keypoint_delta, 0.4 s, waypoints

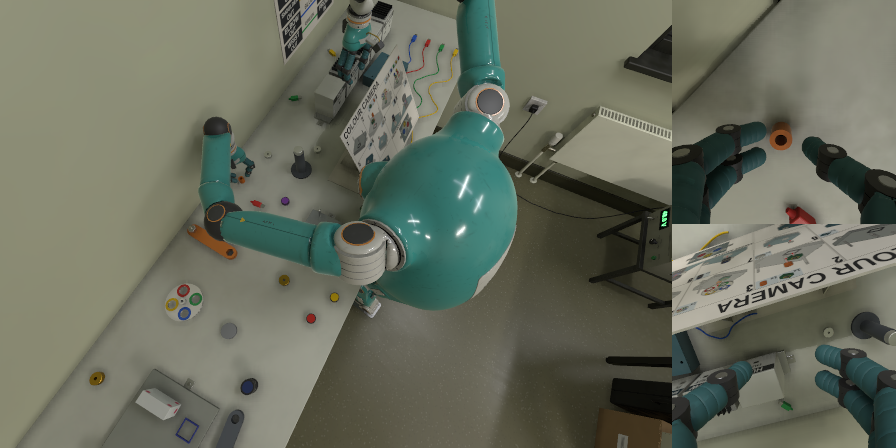R 65 659 758, 1 100 0, -65 0 -76, 50, tips 0 -34 146, 12 33 147, -12 33 147. L -317 932 571, 0 100 0, 95 0 32, 28, tips 0 23 146, 12 -22 146, -12 -22 146. Base. Camera 969, 2 92 39, 100 -2 0

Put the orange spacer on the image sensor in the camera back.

R500500500503500504497500497t500500500i500500500m500500500 L501517500504501501496501498t500500499i500500500m500500500 B500500500
